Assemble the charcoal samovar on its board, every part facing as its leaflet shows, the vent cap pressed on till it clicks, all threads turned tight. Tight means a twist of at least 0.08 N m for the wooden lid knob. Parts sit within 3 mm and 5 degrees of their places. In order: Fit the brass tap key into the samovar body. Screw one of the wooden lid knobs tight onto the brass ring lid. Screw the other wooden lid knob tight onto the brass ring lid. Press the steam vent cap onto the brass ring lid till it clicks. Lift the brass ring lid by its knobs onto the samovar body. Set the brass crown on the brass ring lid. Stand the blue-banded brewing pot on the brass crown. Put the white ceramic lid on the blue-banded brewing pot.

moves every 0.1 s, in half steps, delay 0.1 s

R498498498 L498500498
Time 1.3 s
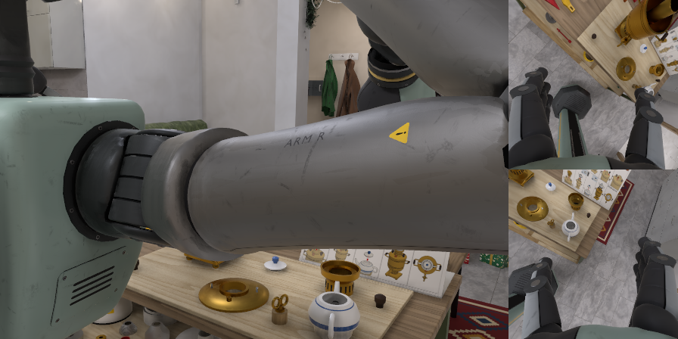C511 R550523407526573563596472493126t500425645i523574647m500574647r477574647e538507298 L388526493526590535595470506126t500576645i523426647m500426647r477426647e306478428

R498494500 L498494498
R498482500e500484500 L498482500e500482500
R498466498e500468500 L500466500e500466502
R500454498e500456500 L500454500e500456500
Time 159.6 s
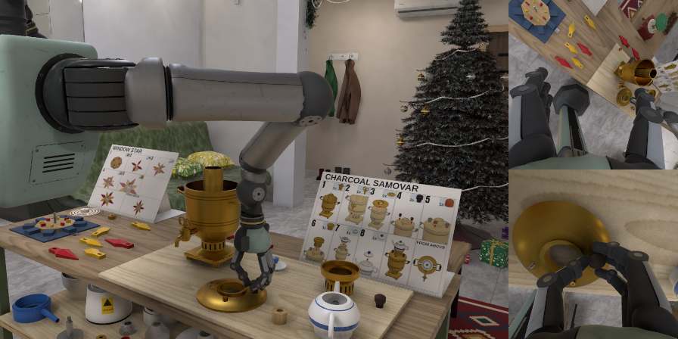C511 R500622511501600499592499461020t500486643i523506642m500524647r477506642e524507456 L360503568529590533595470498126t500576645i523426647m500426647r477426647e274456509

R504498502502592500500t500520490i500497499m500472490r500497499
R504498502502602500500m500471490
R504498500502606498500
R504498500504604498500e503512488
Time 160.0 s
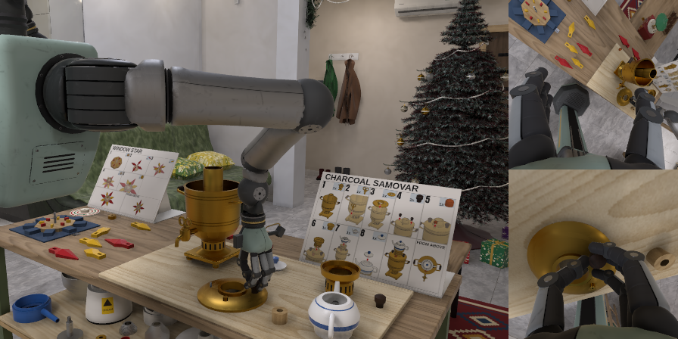C511 R501622512500600499547499412020t500486643i523502641m500524648r477502641e524511454 L361503568529590533595470498126t500576645i523426647m500426647r477426647e274456509

R504498498504604498500
R504498496502606498500
R504498496502606500500
R504498494502604498500
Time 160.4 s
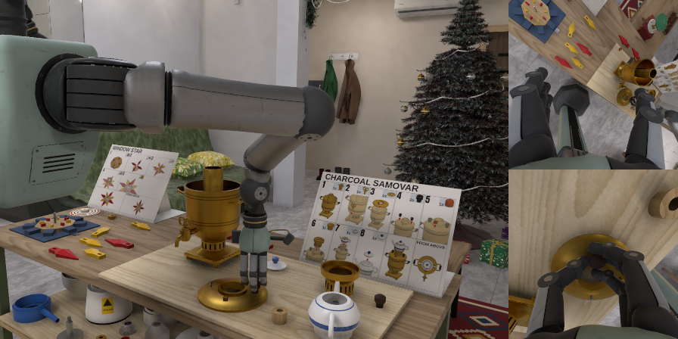C511 R502621512500600499470499405020t500486643i523502641m500524647r477502641e525515452 L361503568529590533595470498126t500576645i523426647m500426647r477426647e274456509

R505498492502606498500e501514490
R502498494504604498500e501512490
R501500492502604498500
R499500492502606498500
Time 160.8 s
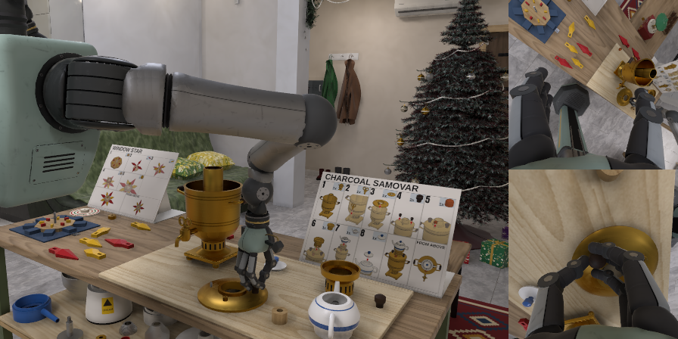C511 R503621511500600499412499453020t500486643i523502641m500524647r477502641e525518449 L361503568529590533595470498126t500576645i523426647m500426647r477426647e274456509

R499500492502606496500
R497498494502604496500e501508492
R495498494502604498500
R495498494502606498500
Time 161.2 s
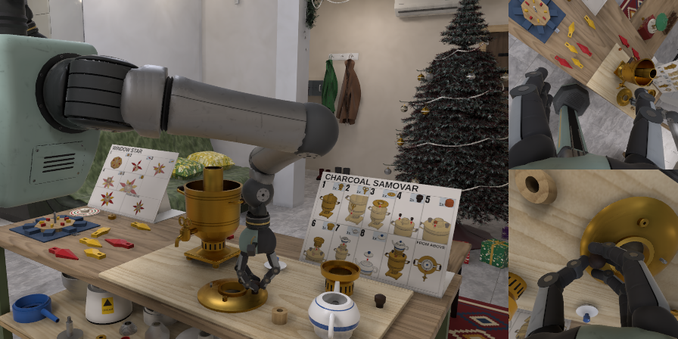C511 R503621510500600500405500530020t500486643i523502641m500524647r477502641e525520446 L361503567529590533595470498126t500576645i523426647m500426647r477426647e274456510

R495500494500606498500e500502500
R494500496500606498500e499494508
R492498497500604496500
R492498497500604498500e498506506
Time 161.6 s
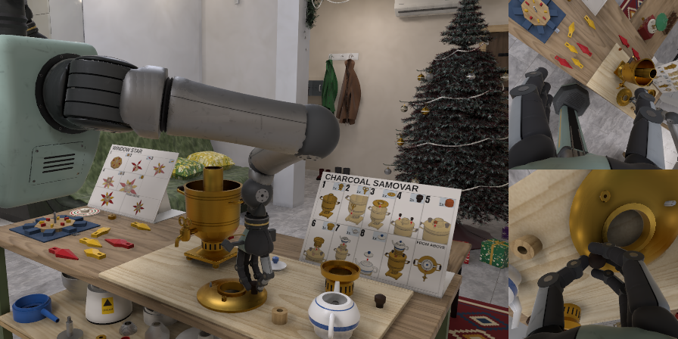C511 R502621509500600500455499589020t500486643i523502641m500524647r477502641e525521445 L361503567529590533595470498126t500576645i523426647m500426647r477426647e274456510

R492498499500606498500t500521490m500470489e499496508
R494498501500606498500e497500512
R492500501500598498500t500516493m500479493
R496500500500562500500t500506498m500492498
